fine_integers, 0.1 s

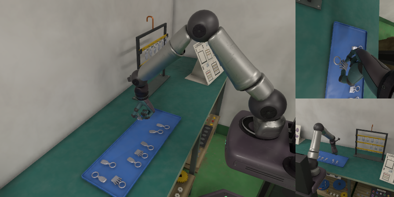R 574 19 852, 26 43 -87, -46 -74 -50, 16, tips 17 25 107, 18 68 107, 6 45 63, -10 42 56, -22 42 51. Base. Camera 148 719 1496, 40 -74 -54, -89 -46 -1
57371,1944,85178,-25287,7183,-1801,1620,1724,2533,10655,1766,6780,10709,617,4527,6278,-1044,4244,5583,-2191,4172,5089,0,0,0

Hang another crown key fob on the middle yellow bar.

58190,-5816,87501,-24227,6386,-3908,107,1795,3602,10280,1930,5692,10349,620,4458,6271,-1067,4270,5548,-2149,4168,5090,-19,22,0
